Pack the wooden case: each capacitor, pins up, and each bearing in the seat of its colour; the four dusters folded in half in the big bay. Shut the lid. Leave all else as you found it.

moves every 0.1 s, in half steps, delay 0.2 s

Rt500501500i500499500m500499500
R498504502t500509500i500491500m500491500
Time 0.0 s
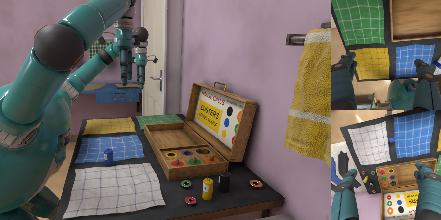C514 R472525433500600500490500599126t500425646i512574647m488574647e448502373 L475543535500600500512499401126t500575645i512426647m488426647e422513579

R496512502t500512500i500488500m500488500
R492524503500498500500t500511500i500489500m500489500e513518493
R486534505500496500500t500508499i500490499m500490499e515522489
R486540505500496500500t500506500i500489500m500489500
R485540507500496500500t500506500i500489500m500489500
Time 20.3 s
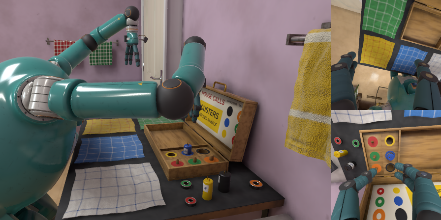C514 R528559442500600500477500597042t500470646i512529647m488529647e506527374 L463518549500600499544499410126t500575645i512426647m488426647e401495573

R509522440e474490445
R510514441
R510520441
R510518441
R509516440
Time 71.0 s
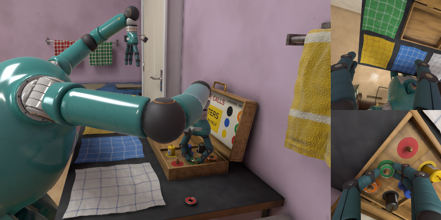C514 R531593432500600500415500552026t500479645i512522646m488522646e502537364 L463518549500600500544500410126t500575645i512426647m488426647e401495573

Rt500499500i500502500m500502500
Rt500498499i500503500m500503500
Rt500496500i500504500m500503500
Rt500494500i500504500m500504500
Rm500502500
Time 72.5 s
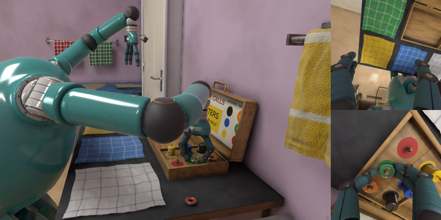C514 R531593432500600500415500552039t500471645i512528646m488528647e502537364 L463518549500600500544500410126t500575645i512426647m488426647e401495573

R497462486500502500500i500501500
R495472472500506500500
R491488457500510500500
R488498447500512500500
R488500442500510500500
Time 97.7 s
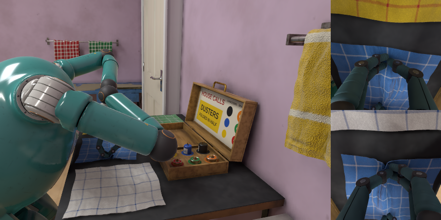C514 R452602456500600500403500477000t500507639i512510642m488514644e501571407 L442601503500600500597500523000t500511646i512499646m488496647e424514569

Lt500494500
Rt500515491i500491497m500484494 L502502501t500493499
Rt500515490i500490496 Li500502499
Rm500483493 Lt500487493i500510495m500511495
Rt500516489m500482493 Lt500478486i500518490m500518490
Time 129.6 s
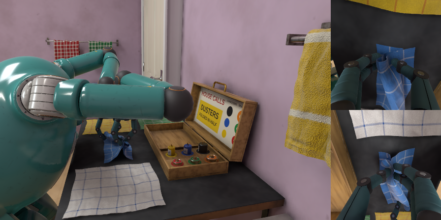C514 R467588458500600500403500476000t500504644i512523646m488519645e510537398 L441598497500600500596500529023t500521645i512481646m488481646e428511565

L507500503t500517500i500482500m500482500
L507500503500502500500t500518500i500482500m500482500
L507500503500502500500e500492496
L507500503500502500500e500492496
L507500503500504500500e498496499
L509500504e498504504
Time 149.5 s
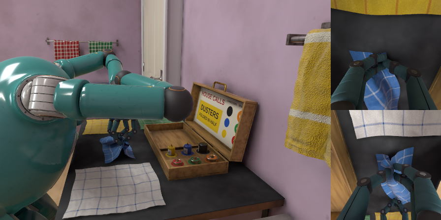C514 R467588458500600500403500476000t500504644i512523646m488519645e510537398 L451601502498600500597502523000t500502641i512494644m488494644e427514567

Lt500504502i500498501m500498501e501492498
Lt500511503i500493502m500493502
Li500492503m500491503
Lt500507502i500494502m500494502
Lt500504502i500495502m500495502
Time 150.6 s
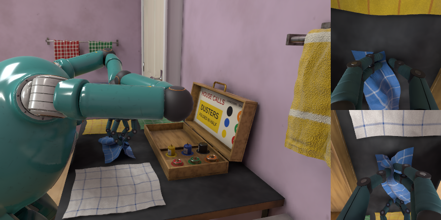C514 R467588458500600500403500476000t500504644i512523646m488519645e510537398 L450600502498600500597502524014t500515645i512484647m488484647e427512566

Lm500499501
L498496499i500499501m500500501
L496490498
L493484497499500502500t500499500i500501500m500501500
L492480494i500502499m500502499
L492476494499500502500
L492476494499500502500i500502499
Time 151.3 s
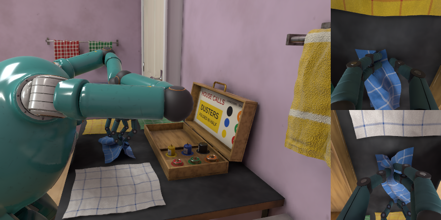C514 R467588458500600500403500476000t500504644i512523646m488519645e510536398 L449597501497600499597503524014t500516646i512484647m488485647e426511566

L493480495
L495486498499500502500
L496490498
L498492499
L498496499
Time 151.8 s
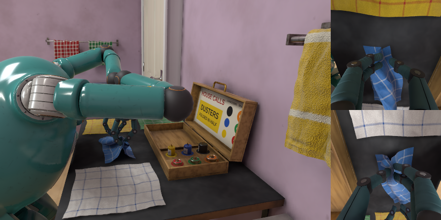C514 R467588458500600500403500476000t500504644i512523646m488519645e510536398 L447592500496600499597504523013t500515646i512486646m488486647e425508566

hold
hold
Lt500504500i500503500m500503500
Lt500516500i500518492m500518492
Lt500517500
Lt500518500i500517491m500517491
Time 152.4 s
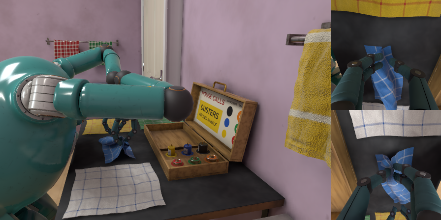C514 R467588458500600500403500476000t500504644i512523646m488519645e510536398 L447592500496600499597504523013t500520646i512491645m488490646e425508566

Lt500515499i500513491m500513491
Li500510492m500510492
Li500507493m500507493
Lt500502500i500504494m500504494
Li500503494m500503494
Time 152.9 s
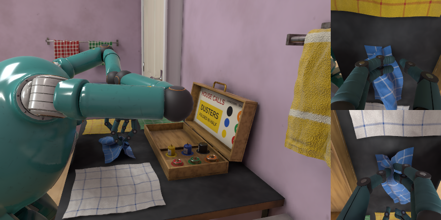C514 R467588458500600500403500476000t500504644i512523646m488519645e510536398 L447592500496600499597505523013t500542645i512512632m488512632e425508566

Li500503494m500503494
Li500502494m500502494
Li500502494m500502494
Lt500498500i500502495m500502495
L496500498t500497499i500501497
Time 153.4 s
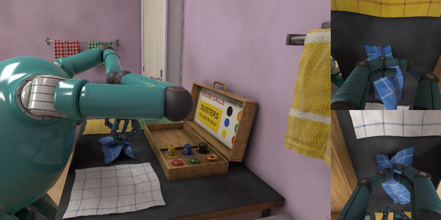C514 R467588458500600500403500476000t500504644i512523646m488519645e510536398 L447592500496600499597505523009t500542645i512516621m488516622e425508566

L493500495t500496498
L488502493t500496498m500500499
L484502491t500496498
L482504490t500496498
L485504489t500496498
L483504488499500502500
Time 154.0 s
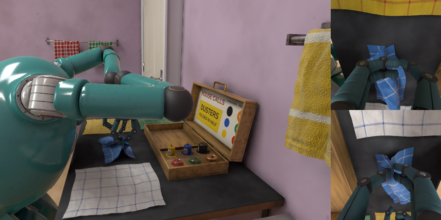C514 R467588458500600500403500476000t500504644i512523646m488519645e510536398 L444592498496600499597504524002t500536643i512517619m488517619e426508566

L482502490e506494492
L482502490
L484502491
L486506492
L490508493
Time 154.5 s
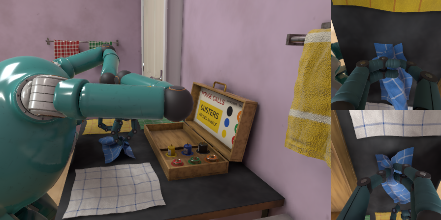C514 R467588458500600500403500476000t500504644i512523646m488519645e510536398 L440593495495600498597505523000t500533641i512517619m488517619e428507564

L492512494
L495516496
L498518499
L500518500
L500518500
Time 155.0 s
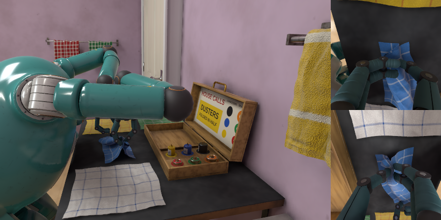C514 R467588458500600500403500476000t500504644i512523646m488519645e510536398 L437596494495600498597505523000t500533641i512517619m488517619e430510563

L500514500
L500510500
L500508500
hold
hold
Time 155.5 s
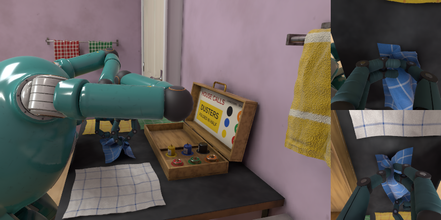C514 R467588458500600500403500476000t500504644i512523646m488519645e510536398 L438600494495600498597505523000t500533641i512517619m488517619e431513563

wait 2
L502500501
L504500502
L505500502
L508500501
L510500502
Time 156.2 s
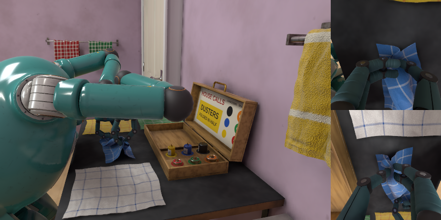C514 R467588458500600500403500476000t500504644i512523646m488519645e510536398 L438601494495600498597505523000t500533641i512517619m488517619e431513563

L510500502
L510500502
L508500501
L508500501
L510502502
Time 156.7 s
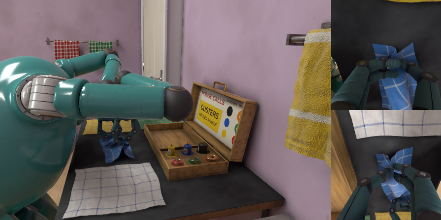C514 R467588458500600500403500476000t500504644i512523646m488519645e510536398 L440600495495600498597505524000t500533641i512517619m488517619e431513563

L510502502
L508500501
L508500501
L510500502
L507500503
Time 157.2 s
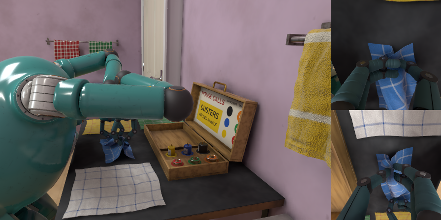C514 R467588458500600500403500476000t500504644i512523646m488519645e510536398 L443601495495600498597505524000t500533641i512517619m488517619e431513563

L505500502
L504500502
L504500500e504490495
Le502492495
hold
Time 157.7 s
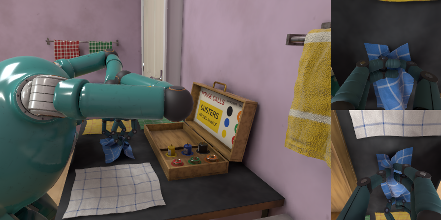C514 R467588458500600500403500476000t500504644i512523646m488519645e510537398 L445601496495600498597505524000t500533641i512517619m488517619e431513563

hold
L497502501
L496504500
L495504498
L495504498
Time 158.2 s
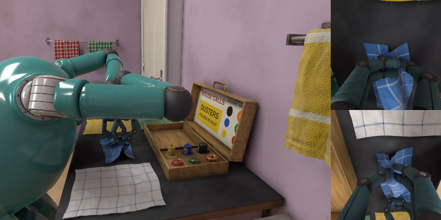C514 R467588458500600500403500476000t500504644i512523646m488519645e510537398 L444601496495600498597505523000t500533641i512517619m488517619e431513563

hold
hold
L500504500
L502502501
L504502502
L508502501
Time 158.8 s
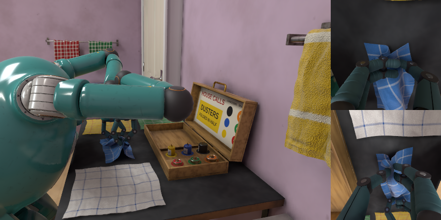C514 R467588458500600500403500476000t500504644i512523646m488519645e510537398 L444601496496600499597505523000t500533641i512517619m488517619e431513563

L510502502
L510502502
L510502502
L510502502
L510502502
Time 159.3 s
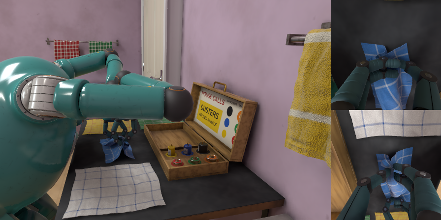C514 R467588458500600500403500476000t500504644i512523646m488519645e510537398 L446601496495600498597505523000t500531640i512517619m488517619e431513563

L512502503
L512502503
L510502502
L508502501
L508502501
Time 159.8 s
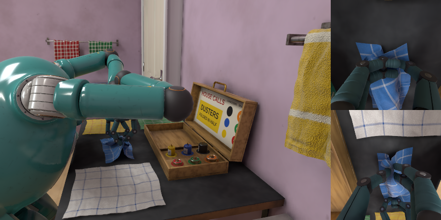C514 R467588458500600500403500476000t500504644i512523646m488519645e510537398 L449601497495600498597505523000t500530640i512517619m488517619e431513563

L505502502
L504502502
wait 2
L504502502
L506502501
L510502502t500503501
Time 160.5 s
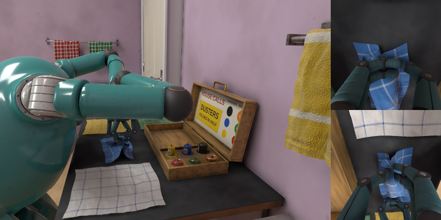C514 R467588458500600500403500476000t500504644i512523646m488519645e510537398 L450601497495600498597505523000t500530640i512517619m488517619e431514563

L512502503
L512502503
L512502503
L514502504
L514502504
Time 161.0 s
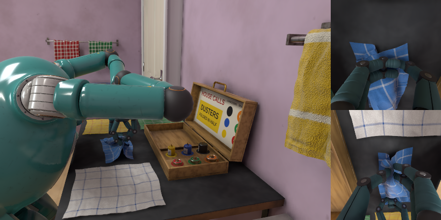C514 R467588458500600500403500476000t500504644i512523646m488519645e510537398 L452601497495600498597505523000t500529640i512517619m488517619e431514563

L512502503
L512502503
L512502503
L510502502
L508502501
